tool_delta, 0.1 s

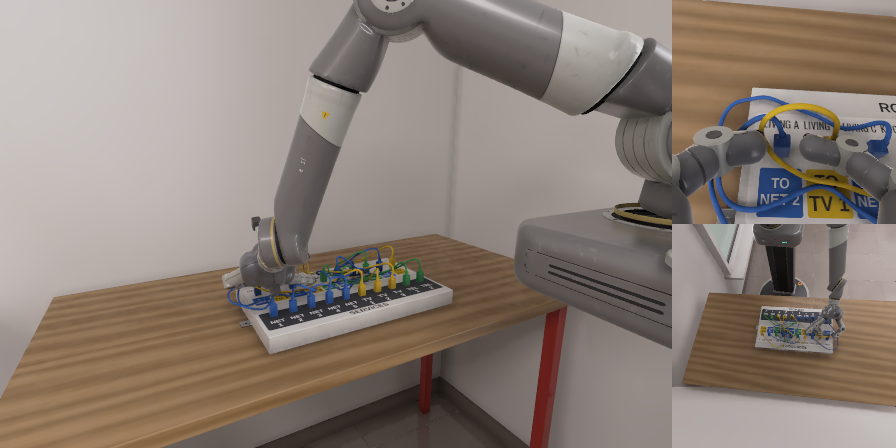R -187 328 822, -35 55 75, 90 -4 44, 23, tips 0 -25 157, 30 125 157, 0 22 160, -30 125 157. Base. Camera 404, 0 23 97, 100 1 0

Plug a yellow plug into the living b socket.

R500500491500500500499t500501500i500500500m500500500r500500500 B500500500
